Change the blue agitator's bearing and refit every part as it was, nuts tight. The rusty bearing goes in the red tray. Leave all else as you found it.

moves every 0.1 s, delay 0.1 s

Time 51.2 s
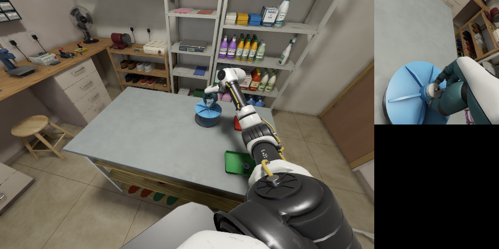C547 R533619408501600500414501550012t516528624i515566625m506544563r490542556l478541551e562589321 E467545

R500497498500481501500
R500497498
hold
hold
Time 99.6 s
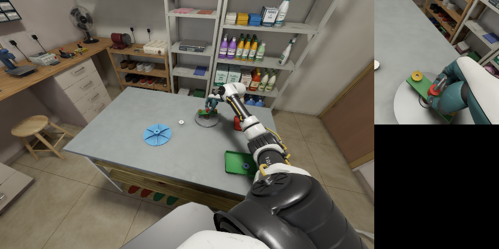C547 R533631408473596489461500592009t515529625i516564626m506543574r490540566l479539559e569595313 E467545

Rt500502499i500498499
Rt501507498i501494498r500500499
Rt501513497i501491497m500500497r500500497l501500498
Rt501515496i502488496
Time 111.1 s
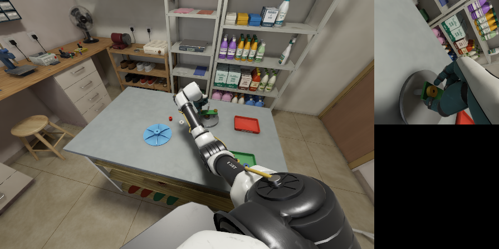C547 R521630408528596493524500597016t516525625i515568625m507544570r490540563l479540557e524606313 E467545

R503498499505554506500m499500502r500500502
R503498497512553510500m499500502
R503498495516547510500l500500501
R502498495512529506500
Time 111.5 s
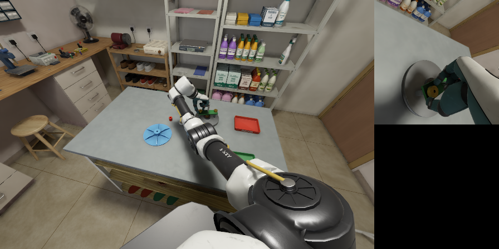C547 R521631407511598485583500556016t516525625i515569625m506544573r490540566l478540558e513591322 E467545

R500497497505511502500m500500501l500499501
R499498499501502501500
R499498499
hold
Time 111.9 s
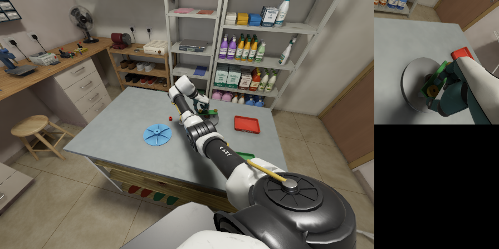C547 R521631407502600493595500532016t516525625i515569625m506544574r490540566l478539560e513590323 E467545

Rt500502500i500499500
R500498498499497499500t499506500i500495500
R500498499498494498500
R499498500494484496500t500505500i500495500
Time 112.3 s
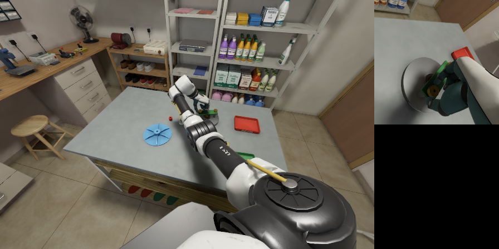C547 R521631407502600493594500533014t515527625i515568625m506544574r490540566l478539560e513590323 E467545

R498498501489473494500t500500499i500495500
R498499500487462492500i500495500
R497499499489454491500t500505499i501497499
R497499497494450492500t500513497i501491497m500500498r500501498l501501498
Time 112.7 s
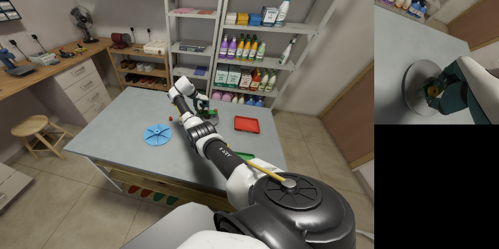C547 R521631408514598483578500563010t515528624i515563626m506544574r490540566l478539560e514592322 E467545

R498498496498449496500t501519495i502486495m500500497r500500497
R500498496500452501500t501519494i502484494r500500497l501501497
R502498497500454507500m500500497r500500497
R503498498500455511500m500500497r500500497l500500498
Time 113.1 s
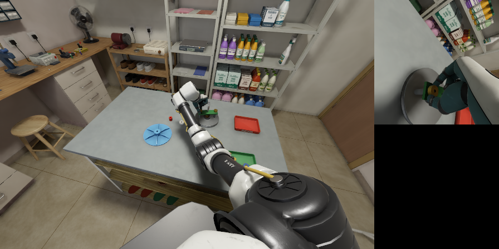C547 R521631407529595494520500598007t516531624i515563625m506544572r490540564l479540557e524606313 E467545

R503498498498458514500m500500497r500500497l500500498
R503498499496460514500m500500497r500500497l500500498
R503498500494460513500
R502498500493458511500m500500497r500501497l500501498
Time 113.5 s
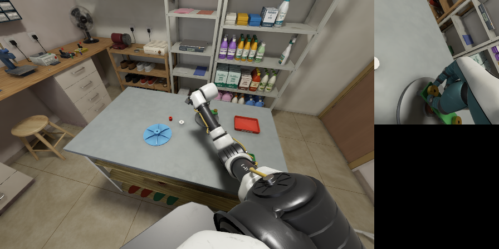C547 R521631408514599505462501592007t516531624i515562625m506544568r490540560l479540555e546608311 E467545

R501498500493455508500
R501498500495456505500m500500497l500501498
R500498500498458503500i503484495m500500497r499501498l500501498
R500498499499464502500
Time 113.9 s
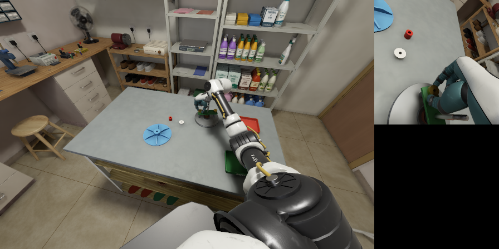C547 R521631408502600500416501554007t516531624i515562625m506544565r490541557l478541553e553597319 E467545

R499497499499478501500
R499498499499491500500m500501499r500502499
hold
hold
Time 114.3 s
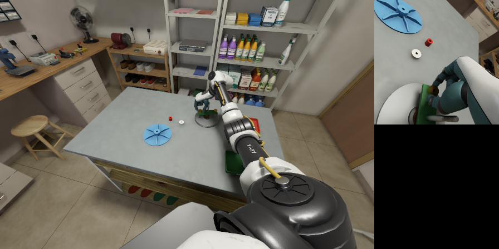C547 R521631408500600500403500522007t516531624i516562625m506545563r490542556l478542551e547588326 E467545

R500498498500505500500t500516495i502485495
R500498498500510500500t500507498i501493498
R500498499499521500500t500499500i500501500
R500497499500532500500t501497500i500503500
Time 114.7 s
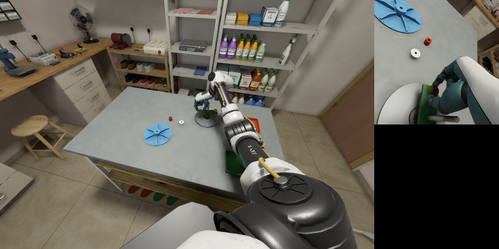C547 R521631407501600501404500528008t516531624i516563625m506545562r490543555l478542551e549590324 E467545

R499497498502541499500t500496500i500505500
R499498497504545498500
R497498497505544495500i500502500
R496498498506541491500t500499500m500499504r500498503l500499501
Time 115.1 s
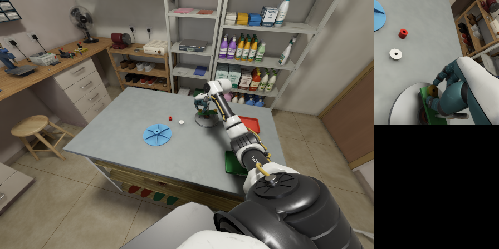C547 R521630407503600502430501572015t516526624i516567625m506545562r490543555l478542551e555601315 E467545

R496498499506540487500i499500500m500498507r500499503l501498505
R497499499504539486500t499499500m500499508r500498506l500499504
R497499500502540485500i499501500m500499507r500499503l501498504
R497499500500542487500m500500502r500497504l501498503
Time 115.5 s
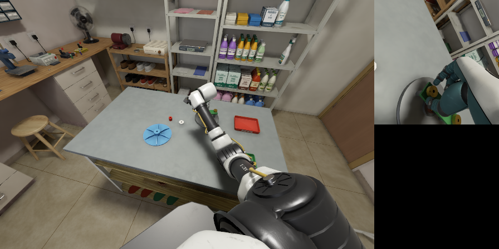C547 R521630408519598504479500598015t516526624i516568625m506544569r490542559l478540555e540609310 E467545

R497498500499546492500m500500502r500498503l501499503
R499498500500550497500m500500502r500499503
R501498500502553502500
R503498499506553506500m500500502r500501501l500500501
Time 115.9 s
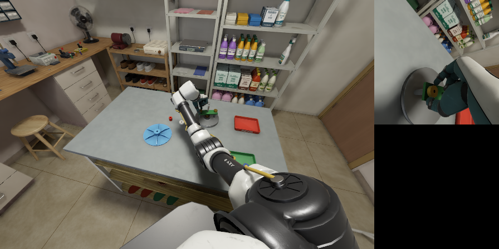C547 R521630408527596488541500591016t515525624i515569625m506543572r490539564l479539558e519602316 E467545

R503497497512553510500r500501501l500500501
R503497495516548511500r500501501
R502497496512530507500r500500501
R501498497r500500501
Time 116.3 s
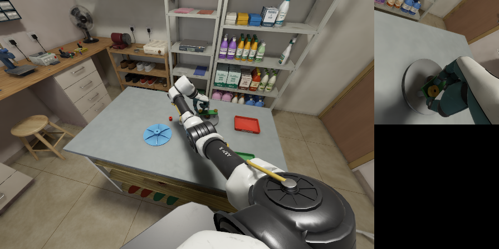C547 R521631407505599490591500542016t515525624i515569625m506543574r490540565l479539559e513590322 E467545

hold
hold
R500498499498496499500t500505500i500495500
R500498499496491498500
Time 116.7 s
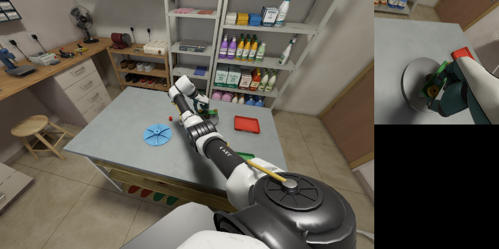C547 R521631407502600493595500532016t515525624i515569625m506543574r490540566l479539559e513590323 E467545

R499498500492480495500i500495500
R498498500488468493500t500504500i500495500
R497499500488457491500t499499500i500495500
R497499499491452491500t499503499i500496499
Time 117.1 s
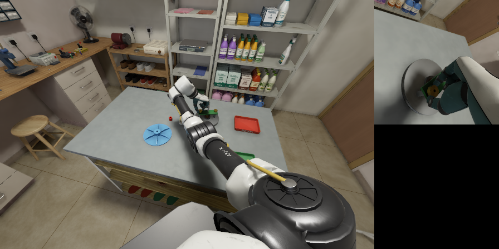C547 R521631407511598484583499556009t516529625i515564626m506543574r490540566l479539559e513591322 E467545

R498499497495450493500t500510497i501491497m500500498r500501498l500501499
R498498496498451497500t501517495i502486495m500500497r500500497l501500497
R500498496500452503500t502518494i503484494m500500497l501501497
R502498496501454510500t501518495m500500497r500500497
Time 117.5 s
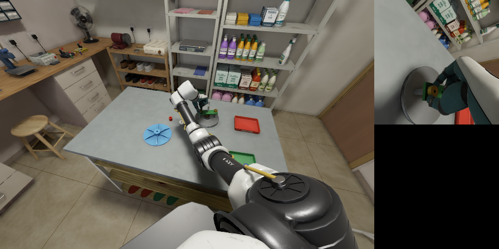C547 R521631407530595490530500595008t515530624i515562625m506543573r490540564l479539558e521604314 E467545

R503498497499457513500m500500497r500500497l500500498
R503498498497459514500i502484495m500500497l500500498
R502498499495460514500m500500497r500500497l500500498
R502498499493459513500
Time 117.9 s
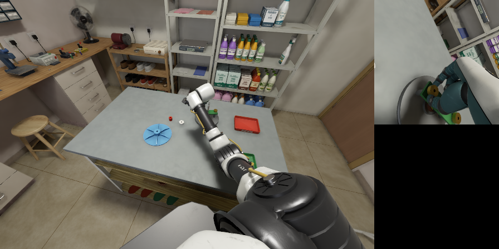C547 R521631408517598505470501595007t516531624i516562625m507543569r490540561l479540555e543609311 E467545

R502498499493457510500i503483494m500500497r500501497l500501498
R501498499494455507500
R500498499496457504500t501516495m500500497l500501498
R500498499498458502500m500501498r499501499
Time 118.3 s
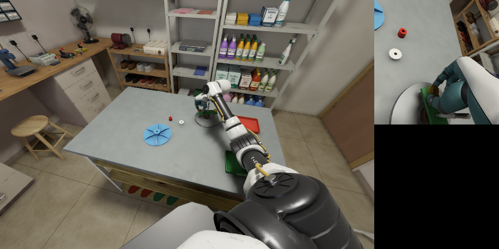C547 R521631407502600501421501562007t516531624i515563625m507544566r491541558l479541553e554599317 E467545

R500498498499468501500
R499498498500483501500
R500498498500495500500m500501499r500501499l500501499
R500498498
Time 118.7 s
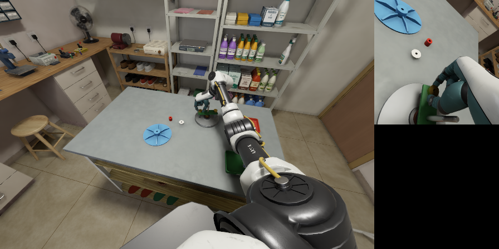C547 R521631407500600500403500523008t516531624i515562625m507544564r490542557l478541552e548589325 E467545

hold
R500498498500501500500t500512496i502488496
R500498498500505500500t500504499i500497499
R500498498500511500500t500499500i500501500
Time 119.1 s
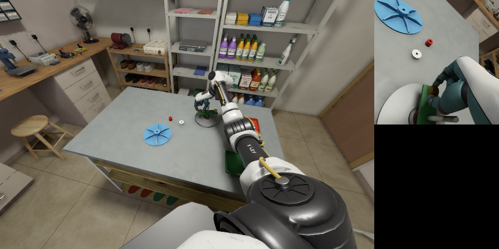C547 R521631407500600500403500523008t516530624i516562625m507545563r490542556l478542551e547589326 E467545

R500498499500522500500t501497500i500503500
R500498499501532499500t501495500i500504500
R499498498502540498500
R498497497504545497500m500500501r500500501l500499501
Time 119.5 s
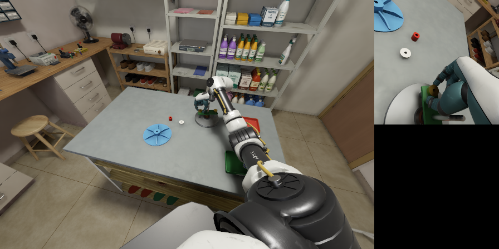C547 R521631407501600500416501554014t516526624i515566625m507545563r490542556l478542551e553595320 E467545

R497497497506544494500t499499500i500501500m500499505r500499502l501498503
R496498498507541490500t499500500i500501500m500498507r500498506l501497504
R496499499506539488500m500498508r500499504l501498505
R496499499504540486500m500499504r500499503
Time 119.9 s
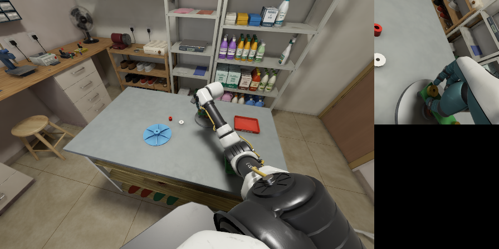C547 R521630407512599505461500592016t515525624i515568625m507544568r490540560l479539554e549607312 E467545

R497499500502540485500m500499503r500500502
R497498500500542487500m499500502r500500502l500500502
R498498501499547492500r500500502
R500498501500551498500m500501502r500500502l500500502
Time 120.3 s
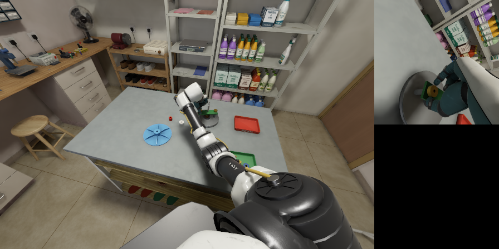C547 R521630407529596495518500598015t515525624i515569625m506542572r490540563l479539557e528608312 E467545

R501498500502552503500r500500502
R502498498506553507500m500501501r500500502
R503497496513553510500
R503497495517546510500
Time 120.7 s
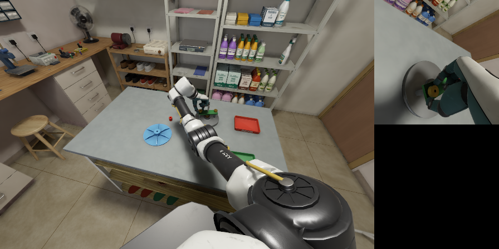C547 R521631407514598483579500562016t515525624i515569625m506543574r490540565l478539559e514594321 E467545

R502498496511527506500
R500498498504510502500
hold
R499498499500500500500
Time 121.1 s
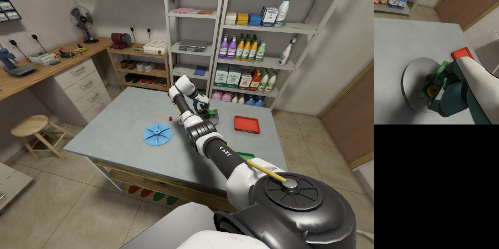C547 R521631407502600493595500533016t515525624i515569625m506544574r490540566l478539559e513590323 E467545

R500498498t500502500i500498500
R500498498499497500500t500505500i500495500
R501498499497493499500
R500498500493483496500t500504500i500495500
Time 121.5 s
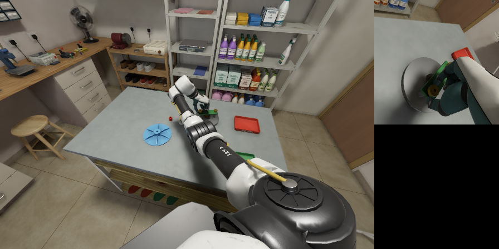C547 R521631407503600492594500535012t515528624i515566626m506544574r490540566l478539559e513590323 E467545

R498498501489472493500t499504500i500495500
R496498500488461491500t499500500i500494500
R496498499490453491500t500504499i501495499
R497498497494450493500t501511497i502489496m500500498r500500498l501501498
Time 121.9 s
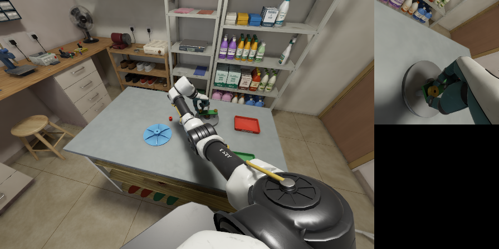C547 R521630408518597483571500570010t515529625i515563626m506544574r490540566l478539559e514592321 E467545

R498498496498450496500t502518494i503483493m500500497r500500497
R500498496500452501500m500500497l501501497
R501497496500454507500t501518494i503483494m500500497r500500497
R502496497500456512500m500500497r500500497l500500498
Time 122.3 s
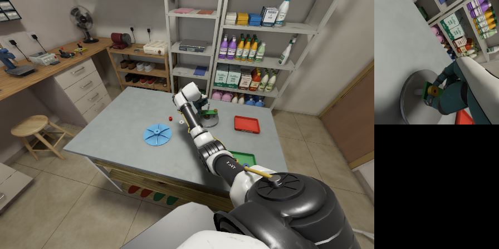C547 R521631407529596497510500599007t516530624i516562625m506544571r490540563l479540556e525607313 E467545

R503496498498458514500t500517495m500500497l500500498
R502496498496460514500m500500497r500500497l500500498
R502496499494460513500
R502496499493458511500t501517495m500500497r500501497l500501498
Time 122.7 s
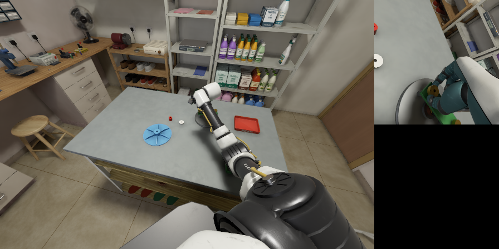C547 R521631407511599505454501589007t515531624i517562625m506544567r490540560l479540554e547608311 E467545

R501496500493456508500
R500496499496456504500m500500497l500501498
R500496499498457502500r499501499
R500496499499465501500
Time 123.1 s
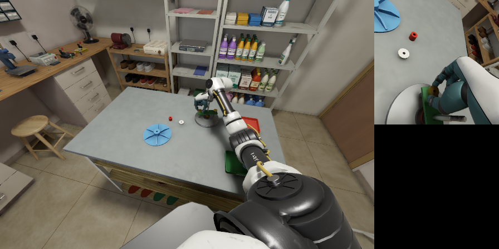C547 R520630407501600500411501546007t515530624i517562625m506544564r490541557l478541552e553597319 E467545

R499496498500480501500m500501499r500501499
hold
R500496498500499500500
hold
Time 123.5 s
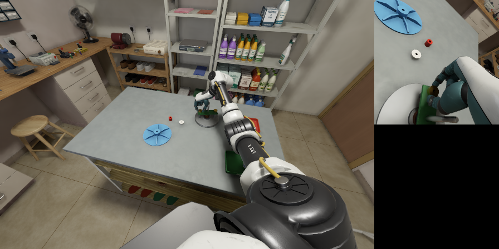C547 R520630407500600500403500523008t516530624i517562625m506545563r490542556l478541551e548589325 E467545

hold
hold
hold
R500496498501504500500t501511497i500490497
R500496499501509500500t500502500i500498500
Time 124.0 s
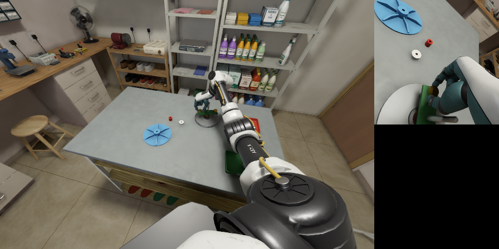C547 R521630407500600500403500523008t516530624i517562625m506545563r490542556l478541551e547589325 E467545

R501497499500521500500t500498500i500502500
R500497499500531500500t500496500i501503500
R500498497502540498500t500495499i500505499m500500502r500499501l500499501
R499498497504545497500i499505500m500499505r500499502l500499504
